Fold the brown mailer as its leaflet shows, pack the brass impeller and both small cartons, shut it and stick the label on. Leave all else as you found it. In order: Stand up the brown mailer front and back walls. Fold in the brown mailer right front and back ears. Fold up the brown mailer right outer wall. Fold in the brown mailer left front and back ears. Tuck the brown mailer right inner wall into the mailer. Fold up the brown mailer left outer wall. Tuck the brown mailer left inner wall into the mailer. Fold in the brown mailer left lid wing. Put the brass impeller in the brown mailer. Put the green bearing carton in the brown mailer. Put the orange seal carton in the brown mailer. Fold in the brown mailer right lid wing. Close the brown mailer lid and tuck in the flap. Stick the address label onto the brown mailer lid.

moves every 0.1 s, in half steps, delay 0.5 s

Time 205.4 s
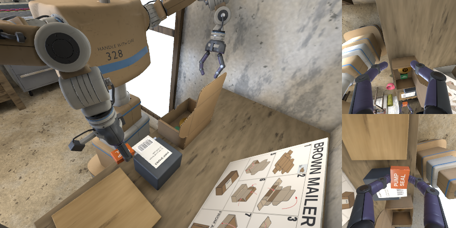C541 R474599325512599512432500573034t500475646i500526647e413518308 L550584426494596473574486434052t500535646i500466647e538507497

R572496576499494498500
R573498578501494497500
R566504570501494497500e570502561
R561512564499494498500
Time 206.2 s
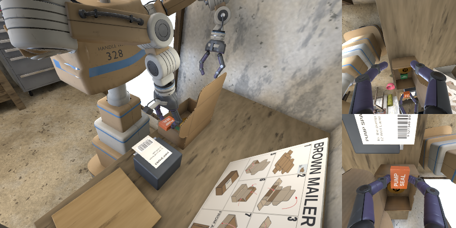C541 R507600359511599513425499566034t500475646i500526647e450516329 L551584426494596473574486434052t500535646i500466647e538507497

R496556500
R496544500
R496524498
R497506499
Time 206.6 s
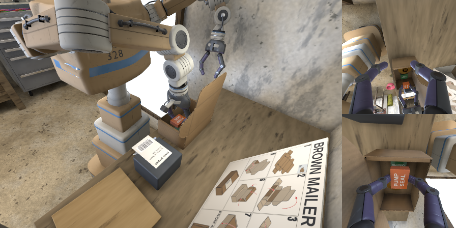C541 R514610366511599513424500565034t500475646i500526647e459523336 L551584426494596473574486434052t500535646i500466647e538507497

hold
hold
hold
hold
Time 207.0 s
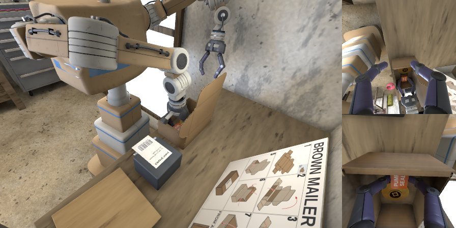C541 R514620366511599513424500565034t500475646i500526647e461529335 L551584426494596473574486434052t500535646i500466647e538507497

R496498498
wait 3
Rt500509498i500486496
Rt500501500i500499500
Rt500498500i500502500
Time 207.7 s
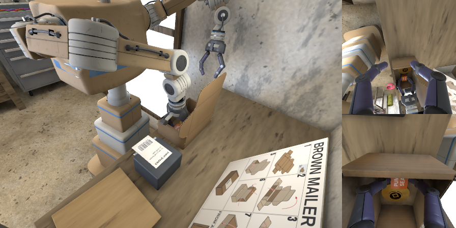C541 R514620366511599513424500565034t500475646i500526647e460529335 L551584426494596473574486434052t500535646i500466647e538507497

Rt500496500i500504500
Rt500494500i500505500
R496498500t500494500i500505500
Rt500497500i500502500
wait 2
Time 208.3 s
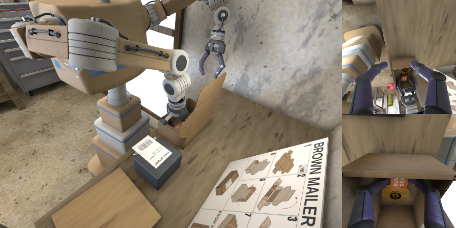C541 R514620366511599513424500565038t500473646i500528647e460529335 L551584426494596473574486434052t500535646i500466647e538507497

hold
R500498500 L498498501
R504498502 L504498502 B498498499
R509498504 L507498505 B496497498
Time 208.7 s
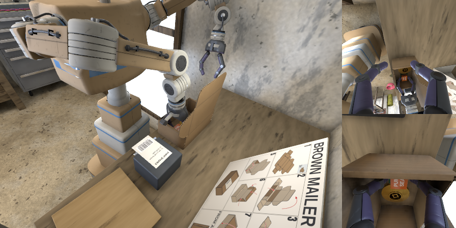C541 R514620366511599513424500565048t500468646i500532647e460529335 L551584426494596473574486434052t500535646i500466647e538507497

R514496504 L510496506 B494496498
R520498507500498500500 L517496509500498500500 B492494497
R523498507 L520496511 B491492496
R526498508501498497500 L522496510500498500500 B490492496
R528498509 L524498509 B489491496
R531498510500498500500 L526498513501498497500 B488490496
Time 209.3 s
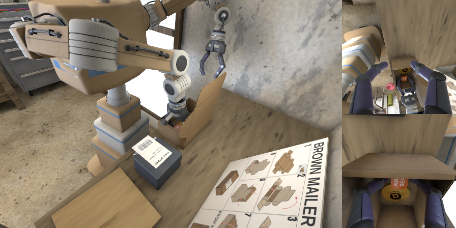C541 R514620366511599513424500565048t500468646i500532647e460530337 L551584426494596473574486434052t500535646i500466647e537507497

R528496509 L528496512501496497500 B488491496
R527496510499498498500 L525496511 B489492495
R528498509 L522498510 B490492495
R524498505 L518498508500498500500 B491492497
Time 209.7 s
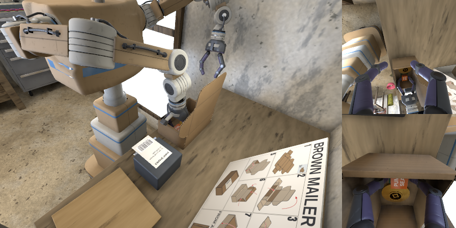C541 R514620366511598513424500565047t500468646i500532647e457531342 L551584426493596473574486434052t500535646i500466647e532507496

R516498504500498500500 L517498506 B492493497
R510496506 L510496506 B494495497
R507496505 L505498504 B496497499
hold
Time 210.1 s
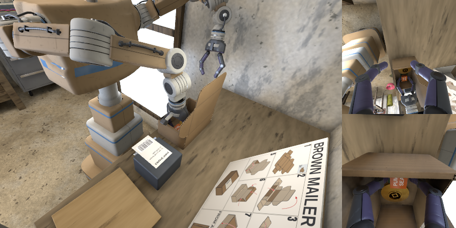C541 R514620366511599513424500565047t500468646i500532647e454533350 L551584427494596473574486434052t500535646i500466647e527508494

R498498501 L498498501
L497496499
R495498499
hold
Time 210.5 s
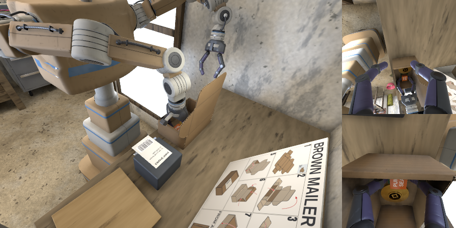C541 R514620366511599513424499565047t500468646i500532647e452535356 L550584426494596473574486434052t500535646i500466647e524508492

hold
hold
R495460499t500492500i500508500 L487498494501486502500
R492422498 L479498487503470505500
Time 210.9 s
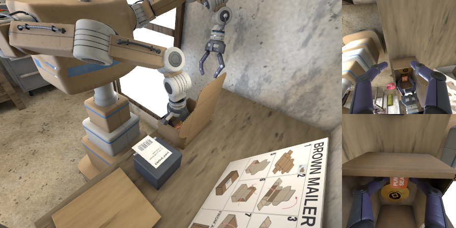C541 R514620366511599513424500565047t500468646i500532647e452535356 L551584426494596473574486434052t500535646i500466647e524508492

R484414493 L475498485503466505500
R478426485 L474500483505466504500
R465440472501500495500t500499500 L477500484505466504500
R451454459501500490500 L477498484503466505500
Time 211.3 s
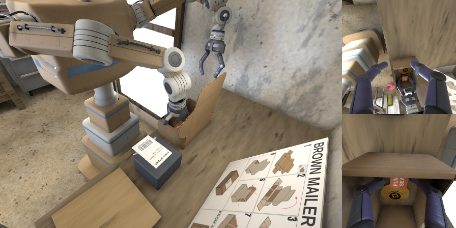C541 R515617366511599513424500565049t500467646i500533647e451533356 L550584426495596473577487437052t500535646i500466647e524508492

R438464448501500490500 L474498483503466505500
R430472444501500490500 L477498484503466505500
R432476440501500490500 L477498484503466505500
R443480438503500489500 L478500485503466505500
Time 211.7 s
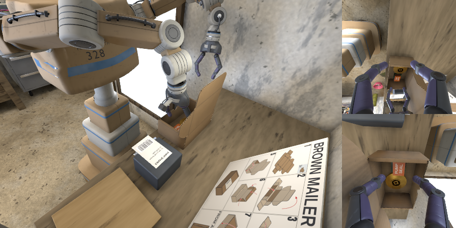C541 R511601363513598513424502565063t500460646i500539647e446521348 L545585423498597475591492460052t500535646i500466647e524509490

R467486436503498489500 L477500484503466505500
R494490434502498487500 L475502480503466505500
R522496431501498486500 L474504476506466506500
R539500436499498487500 L475504468507466505500
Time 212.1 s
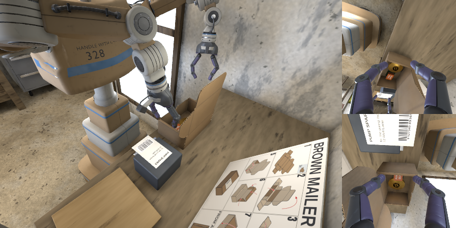C541 R497594350522597513424508565063t500460646i500540647e430516326 L541585419500597477599496485052t500535646i500466647e524509487

R528502461500500493500 L473508465508466507500e484498440
L472510463507466508500e479496440
L472508463506466506500e476496440
L470506464507466505500
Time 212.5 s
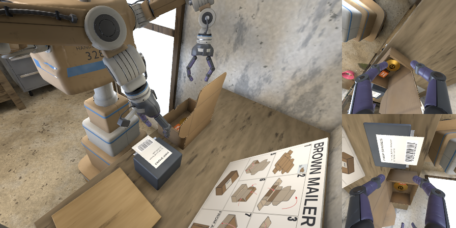C541 R496592335532594515425515564063t500460646i500540647e420518318 L536586414502598480599501511052t500535646i500466647e524510481

L471508462507466505500
L472510461506466506500e469506439
L474510464506468506500
L474508464507466505500
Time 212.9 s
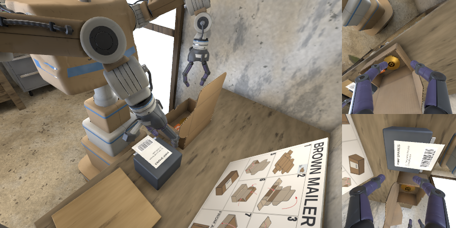C541 R500593330534593516425517564063t500460646i500540647e421520318 L530588406501599486593504537052t500535646i500466647e519509468

L473508465506466506500
L474508467506470506500e460514447
L484504481504482502500
hold
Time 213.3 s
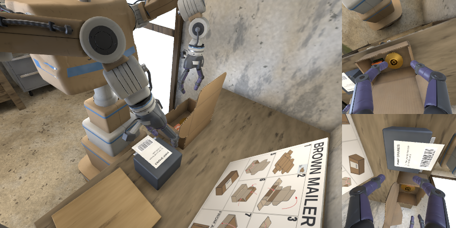C541 R500593330535593516425517564063t500460646i500540647e421520318 L524591397499600492580505560052t500535646i500466647e513510455

hold
hold
hold
hold
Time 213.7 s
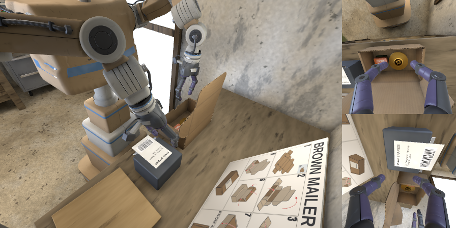C541 R500593330535593516425517564063t500460646i500540647e421520318 L520593389496600497565505576052t500535646i500466647e506513445

hold
R499496505e506494506 L497498506
hold
hold
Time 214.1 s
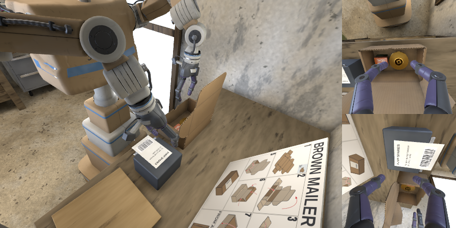C541 R500593330535593516425517564063t500460646i500540647e421520318 L520593389497600497565505576052t500535646i500466647e506513445

hold
R513500522 L498540504500498500500
R530502543 L499584505
R538502550500498500500 L500596504
R533500545 L499590505
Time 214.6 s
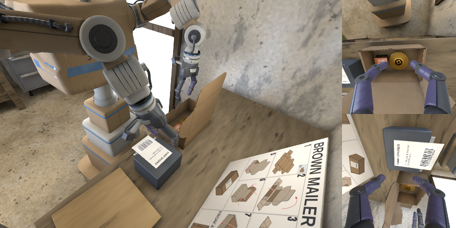C541 R500593330535593516425517564063t500460646i500540647e421519318 L520593390497600497565505576052t500535646i500466647e506513445

R517500529499498498500 L496582505
R502498511 L497566502
R498496504 L497546502
L498530504
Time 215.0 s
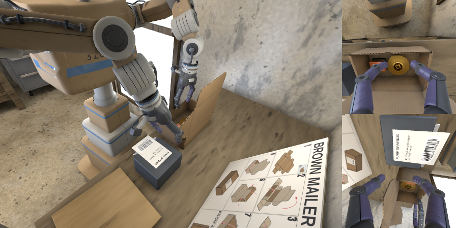C541 R506593337534593516425517564063t500460646i500540647e427519322 L520607390496600497565505576052t500535646i500466647e510522444

L499514503
L498512504498500501500
hold
hold
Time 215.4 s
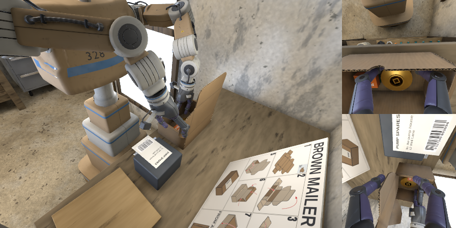C541 R508594341535592516424517563063t500460646i500540647e429519324 L519623390496600497565505576052t500535646i500466647e511532442

R485498518 Lt500502501
R469498534 Lt500502502
R466498541
R470500543
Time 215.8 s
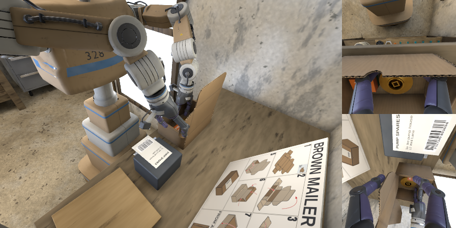C541 R508594341535592516424518563063t500460646i500540647e429520325 L520624390498600497564503577050t500533645i500466647e511532442

R477502548 Lt500502502
R486502552 Lt500503502
R498500552t500503500
R508500553t500503499
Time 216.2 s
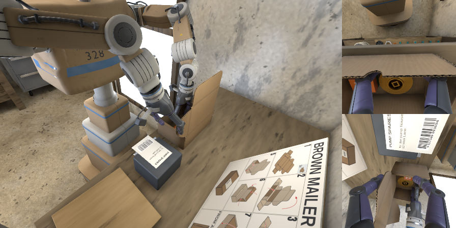C541 R503594346535592516425518563065t500458646i500540647e426519322 L520624390498600498564503577051t500534645i500466647e511532442

R519498549t500504499
R525496543
R518494527
hold
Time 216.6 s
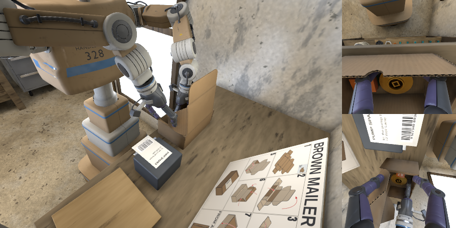C541 R500595356535592516425518564065t500458646i500540647e427519323 L519623390498600498564503577051t500534646i500466647e511532442

Lt500504501
Rt500500501
hold
Rt500499501
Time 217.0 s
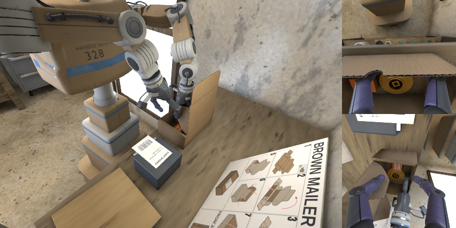C541 R504595364535592516425517563062t500461645i500540647e433519328 L520623390498600498564503576051t500534646i500466647e510532442

R487498486t500512500i500488500 L499486503t500498500i500505499
R465496460e465496467 L499444503t500487497i500520495
R455482443502500499500t500512500i500488500e447490457 L500406504t500474492i500535487
R463464445508498498500i500493500e447492461 L497398506t500468488i500542481
R480442447511498496500t500505500i500494500e451486471 L500410512497504499500t500508503i500487504
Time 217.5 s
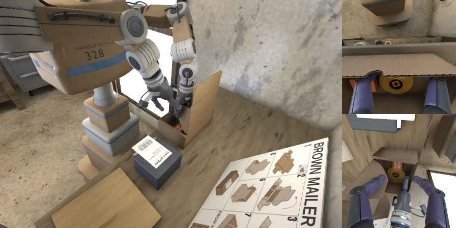C541 R504594364535592516425518563061t500461646i500540647e433519328 L519623390498600498564503576051t500534646i500466647e510532442

R500422449518498494500t500501500i500498500 L506430518498514497500
R515414454519498493500t500509498i500488497 L513450527497524495500e504458530
R523416464519496493500t500501500i500498500 L515466533493530492500
R532420479522496490500t500509497i500488496 L517474537492534491500
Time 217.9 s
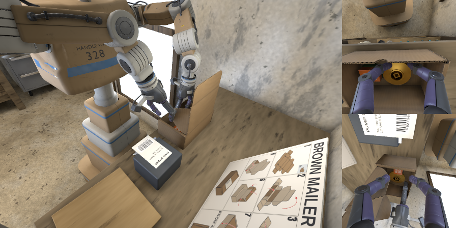C541 R498592354535592517425517563038t500474646i500528647e422518319 L520610390497600496564505576010t500517642i500490640e511522445

R542430496526498485500t500497501i500503501 L518478538495534491500
R553442508529498483500 L518480538495534491500
R562448519531498482500 L517480537492534491500
R552460521524498486500 L518478538492532491500
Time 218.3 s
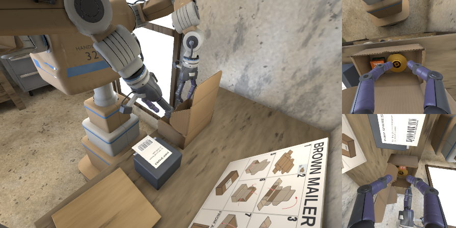C541 R499576343539587530424512564025t500479645i500521646e416513317 L522596394500600493574504567040t500529646i500473646e513512453

R523480512 L518478538493532492500
L518478536493534492500
L518480536494534490500
L519482533494534490500
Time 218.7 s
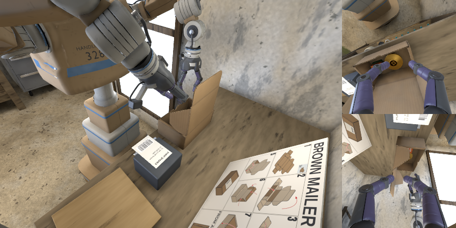C541 R511559344548572550424506564026t500478646i500521646e421515320 L526591402506599486591500542043t500530646i500470646e517507465

L522486526493534492500e504494539
L525490520494534494500
L527492514494534494500
L527494514493534495500
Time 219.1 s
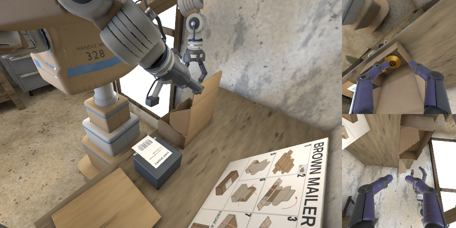C541 R515557345550568554423506564028t500478646i500522646e423515321 L531588409508598480598496521043t500530646i500470646e519504478

L526494513492534493500
L528494512493534492500
L528494512494534494500
R497498502 L529494513493534495500
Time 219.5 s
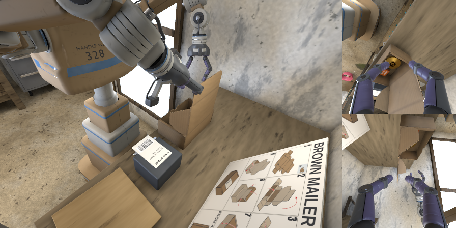C541 R515557345550568554423506564028t500478646i500522646e423516321 L536585414508596473599491495043t500530646i500470646e520503486

L528494512492534493500e511520515
L528494509492536493500e511520507
L530494503493536492500e509516495
L532494488492530493500e510518478
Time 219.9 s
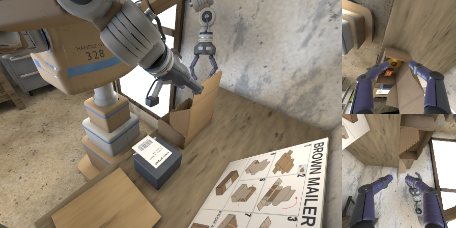C541 R515557345550568554423506564028t500478646i500522646e423516321 L543584416504594467594485470043t500530646i500470646e522505492

L535496465489524497500e511522459
L539494445487520498500e509526437
L544494425486516499500e505532414
L535494433486510499500
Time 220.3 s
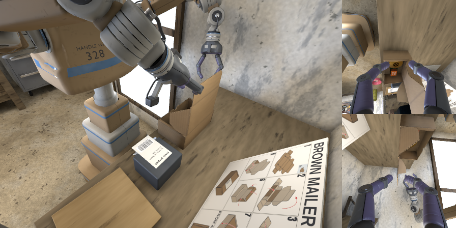C541 R515557345550568554423506564028t500478646i500522646e423516321 L549583418498592461582479447043t500530646i500470646e524508495

L513496467492504498500
hold
hold
hold
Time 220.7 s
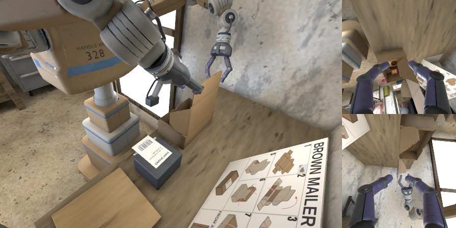C541 R515557345550568553424506564028t500478646i500522646e422515321 L558583409492589454570472435043t500530646i500470646e525514482

hold
hold
L497498499
R496498500
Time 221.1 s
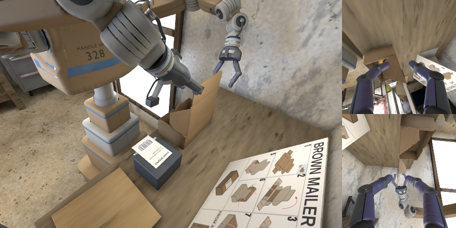C541 R515557345550568554423506564028t500478646i500522646e422515321 L562582402491586450568469434043t500530646i500470646e525515479

hold
R497498502
hold
R499502505
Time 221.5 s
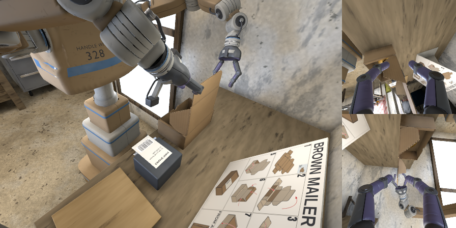C541 R515557345550568554423506564028t500478646i500522646e422515321 L562582402491586450568469434043t500530646i500470646e525515479

R507514512
R516526523503500501500
R521532527
R520530526501502502500
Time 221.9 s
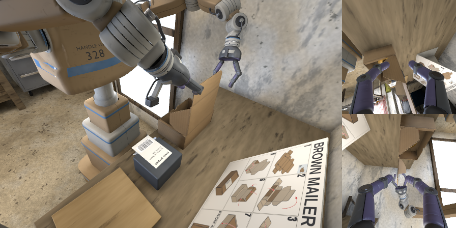C541 R515557345550568554423506564028t500478646i500522646e422515321 L562582402491586450568469434043t500530646i500470646e525515479

R509516516
hold
R495498503
hold
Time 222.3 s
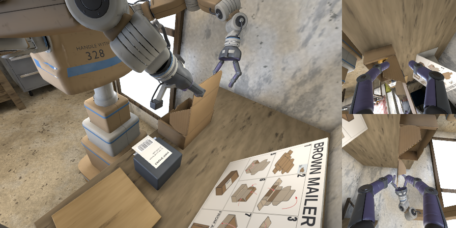C541 R518563349549568554423504564028t500478646i500522646e426519322 L562582402491586450568469434043t500530646i500470646e525515479

hold
hold
hold
hold
